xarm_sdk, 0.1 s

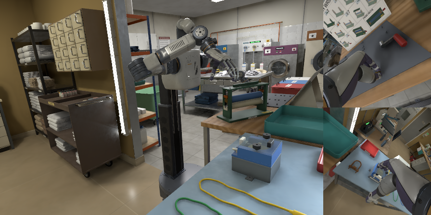R 518 -340 325, 0 0 -100, 100 0 0, 96, tips 15 -12 123, 21 106 124, 4 106 125, -13 107 122, -28 104 102. L 347 574 30, 0 -1 -100, -100 2 0, 0, tips 15 -37 125, 16 -53 126, 6 -43 74, -9 -40 66, -21 -39 60. Base. Camera 912 -1178 444, -66 70 -26, 74 67 -8
right.set_servo_cartesian([517.6, -339.7, 324.6, 180.0, 0.0, 90.0])
right.set_gripper_position(850)
right.move_thumb(15.0, -12.0, 123.1)
right.move_index(21.1, 105.6, 124.2)
right.move_middle(4.0, 106.3, 125.3)
right.move_ring(-12.5, 106.7, 121.6)
right.move_little(-28.1, 104.4, 102.2)
left.set_servo_cartesian([347.0, 574.2, 30.3, 180.0, -0.4, -91.1])
left.set_gripper_position(0)
left.move_thumb(14.6, -36.8, 124.8)
left.move_index(16.4, -52.9, 125.8)
left.move_middle(6.3, -43.4, 73.9)
left.move_ring(-9.4, -39.6, 65.6)
left.move_little(-20.9, -38.8, 59.9)
base.move(0.0, 0.0, 0.0)

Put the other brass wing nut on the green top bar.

right.move_thumb(14.9, -12.0, 123.1)
left.set_servo_cartesian([347.0, 574.2, 40.5, 180.0, -0.4, -91.1])
left.move_thumb(16.1, -48.7, 120.3)
left.move_index(18.4, -39.9, 120.8)
left.move_middle(6.3, -43.4, 71.9)
left.move_ring(-9.9, -40.1, 63.6)
left.move_little(-20.9, -38.8, 57.9)
base.move(0.0, 0.1, 0.0)
